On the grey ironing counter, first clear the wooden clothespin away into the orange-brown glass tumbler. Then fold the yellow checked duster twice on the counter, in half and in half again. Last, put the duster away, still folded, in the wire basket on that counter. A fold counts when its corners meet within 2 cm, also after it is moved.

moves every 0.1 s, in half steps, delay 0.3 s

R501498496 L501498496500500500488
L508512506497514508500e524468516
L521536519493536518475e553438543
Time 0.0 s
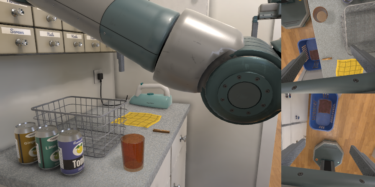C512 R619509434500600500593500464128e674456370 L499519421500600500407500536128e446464355

L533558535487556529500e586414575
L543572545484570535500e603422601
L544578552482576539485
L546582556484580541500
L546582559482582542486
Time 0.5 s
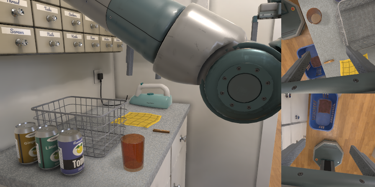C512 R619509434500600500593500464128e674456370 L503527426485599495420491559102e458452365

L549582559482584542500e627496628
L550582560481586544485e607538633
L553584563482586542500e584578633
L551588565481584541487e583588623
L548594564482580539500e583592612
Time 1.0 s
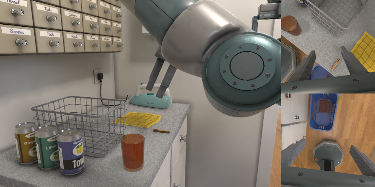C512 R619509434500600500593500464128e674456370 L512543437456590498465484592060e479446386

L546602556485572534496e586584595
L537610542490554527500e578580581
L525608526494536517500e565572562
L513598513e547564546
L504574504500508503500e526550530
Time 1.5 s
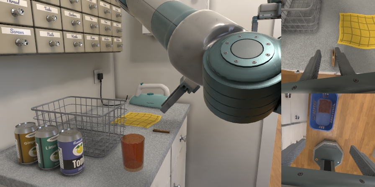C512 R619509434500600500593500464128e674456370 L522563451437575518524497597041e498462411

L501542501
L501516499501502499500
hold
hold
hold
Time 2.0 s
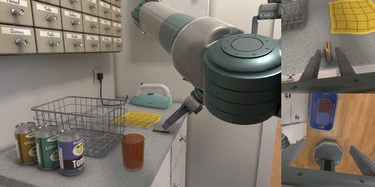C512 R619509434500600500593500464128e673456370 L524580454435572524535500594041e508474420

hold
hold
L501496496
L501494496
hold
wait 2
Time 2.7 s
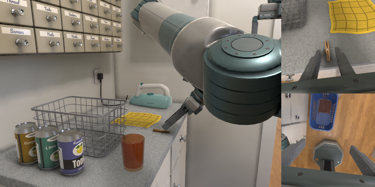C512 R619509434500600500593500464128e674456370 L524580453435572525536500593041e507474420

L500498497500500500496
L501500496
L500504494500500500497
L502506493
L502508493500500500496
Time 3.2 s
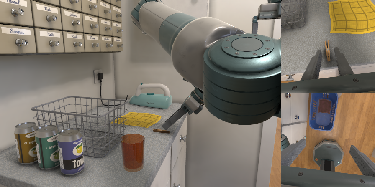C512 R619509434500600500593500464128e673456370 L524580453435572525536500593037e507474420

L503508494
L503508494500500500496
L501508496
L501510496
L500512497
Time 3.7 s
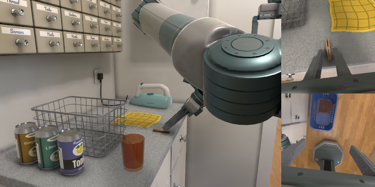C512 R619509434500600500593500464128e673456370 L524582453435572525536500593026e508475421

L500512497
L501512499
L501512499
L501512499
L500498497
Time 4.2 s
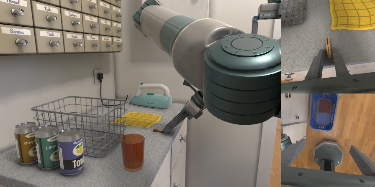C512 R619509434500600500593500464128e674456370 L524585452435572525536500593026e509477422

hold
hold
hold
hold
hold
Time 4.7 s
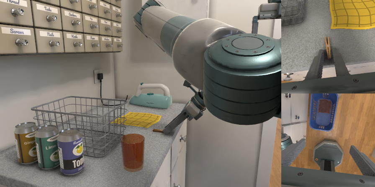C512 R619509434500600500593500464128e673456370 L524585452435572525536500593026e509477422

L500498497500500500489
L500496497
hold
hold
L503496497501500501485
L503496497
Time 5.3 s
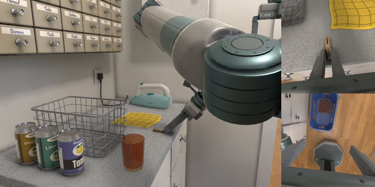C512 R619509434500600500593500464128e673456370 L524585452435572525536500593015e509477422

hold
hold
hold
L497470489499494490500
L493440479500488480500
L488404467501480469500
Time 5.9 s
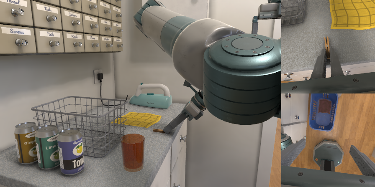C512 R619509434500600500593500464128e674456370 L524585452435572525536500593011e509477422

L482386453501476460500e366450416
L476380440501470455500e343466396
L467386426501468452500e327494381
L460406410501466449500e323532371
L455426399499466448500e321576367
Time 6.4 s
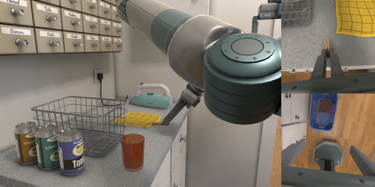C512 R619509434500600500593500464128e674456370 L522573448445581520527495596011e494468413

L455452396499468450500e339614374
L456470400499472456500e363648387
L459482409499474462500e390678403
L462486414499476465500
L463488416498478466500
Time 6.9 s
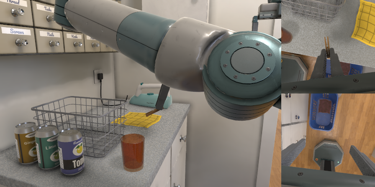C512 R619509434500600500593500464128e674456370 L514553431475596512500488599011e456477385

L465490417499478467500e474698439
L466490424499480470500e484648435
L466490433498482475500e483592425
L469490439498484477500e483560422
L470490443499484479500e484548421
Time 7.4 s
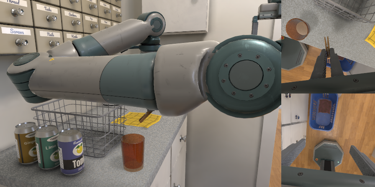C512 R619509434500600500593500464128e674456370 L506550413502599511481490598011e439520367

L470490440499484476500e489550416
L466486433500482472500e489556397
L466486430499480470500e493554392
L474488447
L488492470499492490500
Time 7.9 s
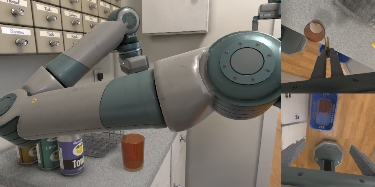C512 R619509434500600500593500464128e674456370 L500548400519597512467495594011e436537351

hold
hold
hold
L501518496500502500500e499504479
L499540493e498506455
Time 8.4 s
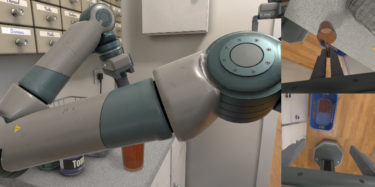C512 R619509434500600500593500464128e674456370 L495547391531594514459500591011e435544337

L499560493e495504432
L499570493e500508431
L499572496e504516438
L500572497
L500564497
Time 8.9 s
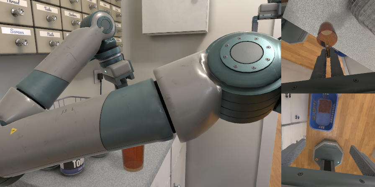C512 R619509434500600500593500464128e674456370 L495552391532594513459501591011e435544331

L500554497
L500544497501500501500
L501536499
L503524497
L503510497500500500510
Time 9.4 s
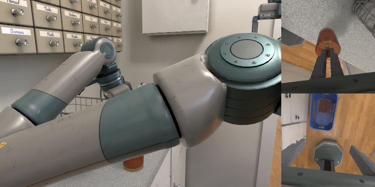C512 R619509434500600500593500464128e674456370 L494567391532594513460501591011e437549320

L500502497500500500507
L500498497
hold
hold
hold
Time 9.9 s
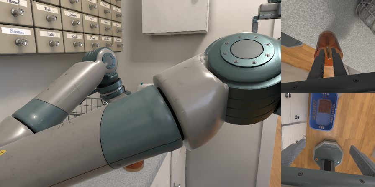C512 R619509434500600500593500464128e674456370 L495572391531594513460500591018e438551318

L501466499
L501434499
L504402504500498500500
L510392519499494501500
L519412557497482503500
L529442600494470506500e484402616
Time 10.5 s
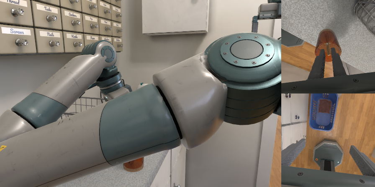C512 R619509434500600500593500464128e674456370 L494566391531594514459500591018e437550320

L539474632494462506500e494396623
L541490646493458507500e506402633
L543496651494456508500
L538498652496456507500
L527502652497458508500
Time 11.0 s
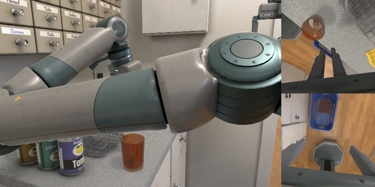C512 R619509434500600500593500464128e674456370 L499552408526595515444502583018e433533341

L513510652498460507500
L489520650497464506500
L466530647497470506500e541432574
L440538639499476504500e534444559
L423542630501482504500e533452551
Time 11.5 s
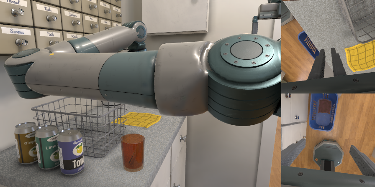C512 R619509434500600500593500464128e674456370 L505553440516597516422502563018e439513367

L410546623501484504500e535462550
L407548620501486504500e542456554
L406550619501488504500e554452567
L406550619501488504503e567450575
L406548616501488504500e581460586
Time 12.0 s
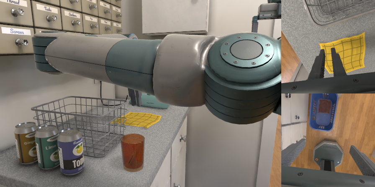C512 R619509434500600500593500464128e674456370 L492561469511598515413502550018e446501381

L409546610503488503500e592476598
L425550589503490503500e590492591
L445554564e577508573
L467540535504496504500e549512547
L483522514
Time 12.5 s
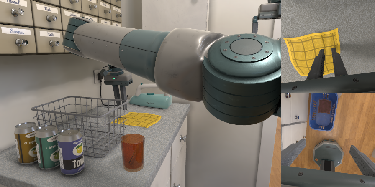C512 R619509434500600500593500464128e674456370 L474572493509599515409502542021e460492397

hold
hold
hold
hold
hold
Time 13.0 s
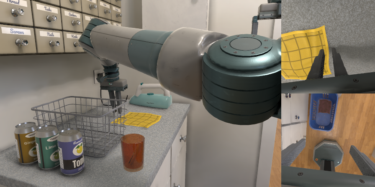C512 R619509434500600500593500464128e674456370 L468579500507598516408500540021e470492406

hold
L502496493
hold
hold
hold
L504512496500502500500
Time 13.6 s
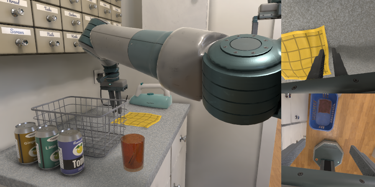C512 R619509434500600500593500464128e674456370 L468579500507598516408500540021e469492406

L507526493
L507536493499504499500
L507536493
L503530494500502500500
L504520496
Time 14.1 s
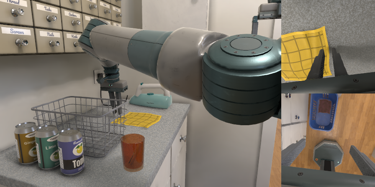C512 R619509434500600500593500464128e674456370 L468581500507598516409500541021e469493406

L501510496
hold
hold
hold
L504504496
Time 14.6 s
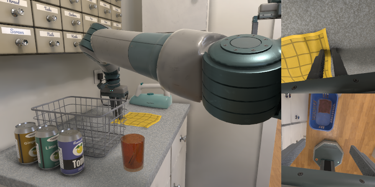C512 R619509434500600500593500464128e674456370 L469587499507598516409500542021e470495406

L507504493500500500493
L510504493
L511504492500500500488
L511502492
L509500492500500500495
L507498493
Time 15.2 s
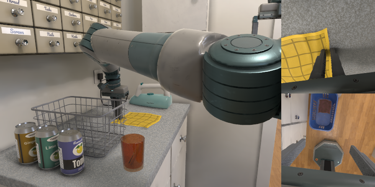C512 R619509434500600500593500464128e674456370 L470587499508598516409500542014e470495406

L504492493
L510472490501500507500
L521452488504500513500
L538436482507498521500
L551436475509498530500
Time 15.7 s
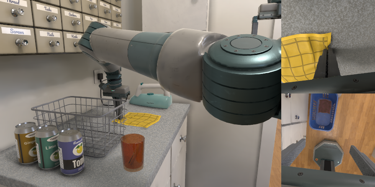C512 R619509434500600500593500464128e674456370 L471587499508598516409500542002e469495406

L564444471511498537500
L570454469512498541500
L571466467512498544500
L574476467512498544500e597416531
L576488466513496545500e617426543
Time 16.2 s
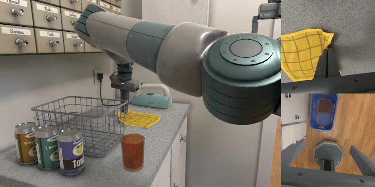C512 R619509434500600500593500464128e674456370 L479576495492597521410483541002e469482402

L576500466512496544500e617454549
L573514466511498537500e590494550
L566526470508498528500e560528548
L560536473505498520500e542542543
L556540474505498514500e533550540
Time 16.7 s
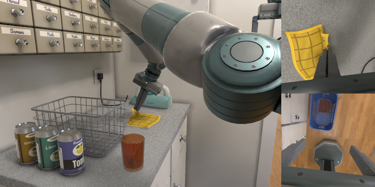C512 R619509434500600500593500464128e674456370 L495572489460587529420452536002e488465407

L554540475504500510500e535544536
L548534478504500510500
L536522485
hold
hold
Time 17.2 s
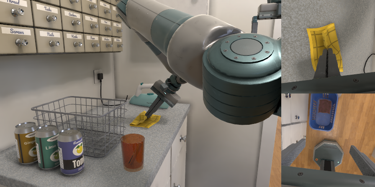C512 R619509434500600500593500464128e673456370 L507580484447578532429438532002e497471416

hold
hold
hold
hold
hold
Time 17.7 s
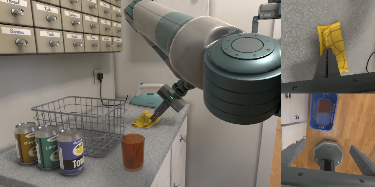C512 R619509434500600500593500464128e674456370 L512583482445576533430436532002e502473418

L501496499
hold
hold
hold
hold
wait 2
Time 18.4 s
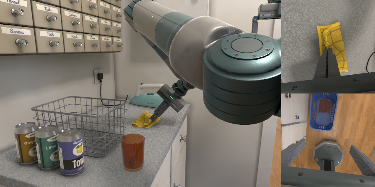C512 R619509434500600500593500464128e674456370 L512583482445576533430436532002e502473418

L499496496
L495494489
L489492480
L490492481
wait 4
L493500501
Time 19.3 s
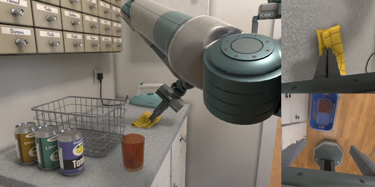C512 R619509434500600500593500464128e674456370 L510582480445576533430436532002e500472417

L486500505
L486500505
hold
hold
hold
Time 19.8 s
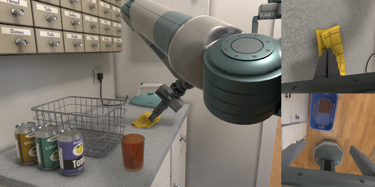C512 R619509434500600500593500464128e674456370 L509582481445577533430436532002e499473417

hold
L501498499500500500513
hold
hold
hold
L510490493
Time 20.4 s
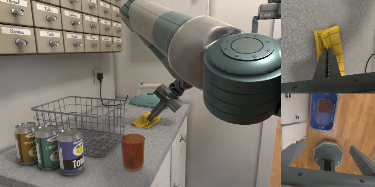C512 R619509434500600500593500464128e674456370 L508582481445576533430436532015e499473417

L523480486
L530462482497508500500
L522442482490522498500
L505442485480542494503
L486458488470562492500
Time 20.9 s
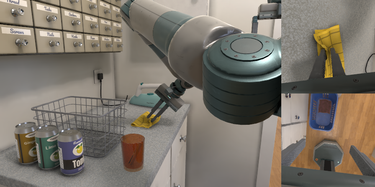C512 R619509434500600500593500464128e674456370 L510581481445577533430436532015e499472417

L475480488463574491500
L470492490461582491500
L471498487461582491504
L471498487462582489500
L472498485462582489500e420544455
